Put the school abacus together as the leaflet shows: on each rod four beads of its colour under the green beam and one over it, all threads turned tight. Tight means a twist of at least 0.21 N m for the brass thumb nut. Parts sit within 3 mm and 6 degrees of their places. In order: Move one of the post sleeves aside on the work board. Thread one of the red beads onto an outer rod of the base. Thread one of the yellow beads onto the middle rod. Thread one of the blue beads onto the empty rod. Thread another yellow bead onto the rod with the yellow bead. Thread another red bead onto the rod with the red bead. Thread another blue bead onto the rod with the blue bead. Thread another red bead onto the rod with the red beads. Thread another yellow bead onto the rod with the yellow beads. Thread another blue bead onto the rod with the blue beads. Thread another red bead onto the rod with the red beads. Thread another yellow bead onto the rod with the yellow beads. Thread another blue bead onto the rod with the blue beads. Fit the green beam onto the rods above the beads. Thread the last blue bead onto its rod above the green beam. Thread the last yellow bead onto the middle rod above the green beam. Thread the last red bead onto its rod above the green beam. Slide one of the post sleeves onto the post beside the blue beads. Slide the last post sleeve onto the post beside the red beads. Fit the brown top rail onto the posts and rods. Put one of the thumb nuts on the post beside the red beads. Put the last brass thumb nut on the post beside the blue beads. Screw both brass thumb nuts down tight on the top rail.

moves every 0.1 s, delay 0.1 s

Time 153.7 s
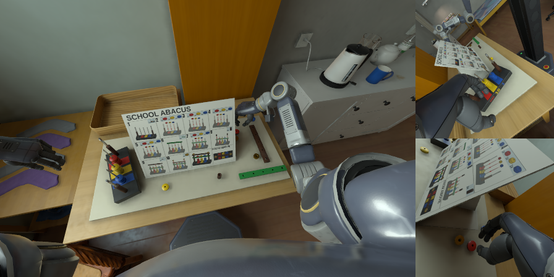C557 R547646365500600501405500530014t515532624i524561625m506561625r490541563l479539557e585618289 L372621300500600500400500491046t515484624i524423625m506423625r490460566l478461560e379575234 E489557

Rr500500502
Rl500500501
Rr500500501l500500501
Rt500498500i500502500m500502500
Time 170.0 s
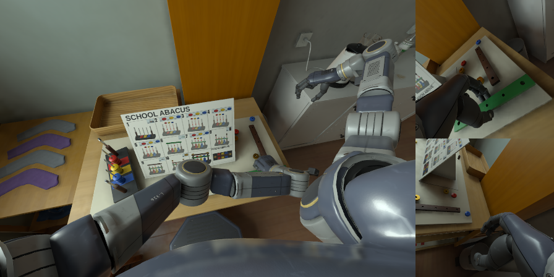C557 R615619381500600500411500545045t515516624i524577625m506578625r490540566l479539559e606577306 L568662312500600500519500402022t515473625i524437626m507436625r490460565l478461559e495597280 E489557

L480472497500503500500i498512496m499511495r500500497l501499497e477500519
L467476497500506500500r500500497e464505522
R496501499 L457478497500508500500t502479494l500500498e453510521
R486509501 L452479496500509501500m500510496r500500497l500500498e449511517
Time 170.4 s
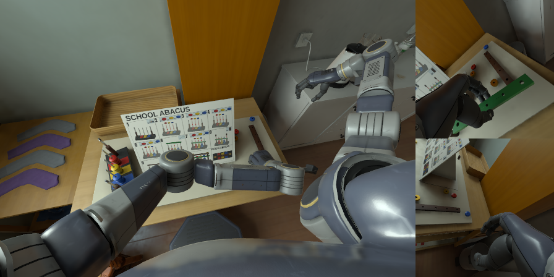C557 R615619381500600500411500545045t515516624i524577625m506578625r490540566l479539559e606577306 L560652312500600500514500401021t515473625i523437626m506437625r490460562l479460556e484598288 E489557

R474519503500502500500 L451479495500510501500e449509512
R465527505500503500500 L450479495500510501500r500499497l500499498e448507508
R460531506501504500500 L450479495499509500500e449504505
R458533506501504500500 L451479495499509500500t501478493r500499498l500499498e449502502
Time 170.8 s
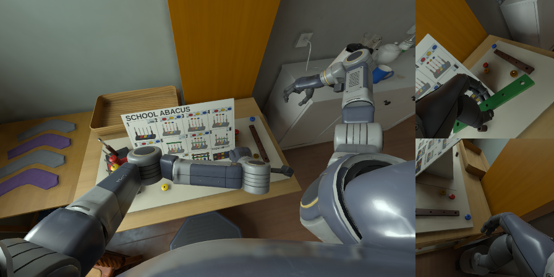C557 R603628383500600500412500548045t515516624i524577625m506578625r490540566l479539559e604586304 L536641310500600501498501400021t515473625i523437625m506437625r490459558l478459553e461603293 E489557

R457533506500503500500 L451479495500509501500e449500498
R458533507500503500500 L451479496500510501500e449498495
R458533507501504500500e484519498 L451479496500510501500r500499499e447496491
R458533507501504500500e484517499 L451479496500509501500e447493487
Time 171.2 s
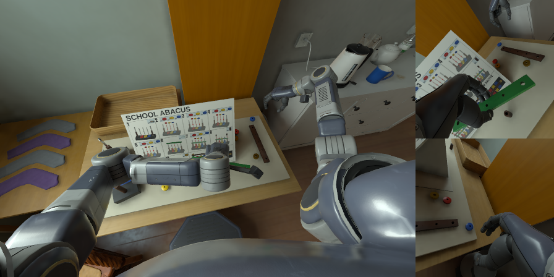C557 R585643387500600500415500552045t515516624i524577625m506578625r490540566l479539559e597598302 L515632309500600501483501401021t514473625i523438625m506437625r490459557l478459552e438603293 E489557

R460532507501503500500 L451478496500509500500e446491482
R469530504500503500500 L451479496499509500500e445489476
R480526502 L451479495499509501500e446487470
R491515500 L451479496500509501500e448486462
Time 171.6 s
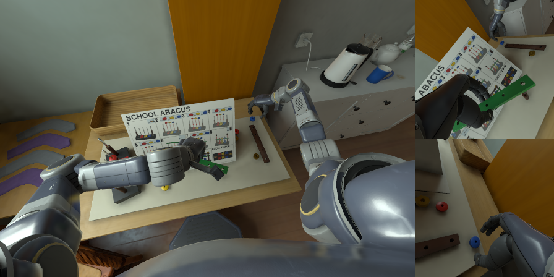C558 R570658390500600499417500556045t515516624i524577625m506578625r490540566l479539559e590605301 L494623307500600500470500405021t514473625i523438625m506437625r490458556l478459551e415600284 E489557

R498504499 L451479496500510500500e450486453
L451481496500511500500e454486444
L450483497500511500500
L449485498500512500500
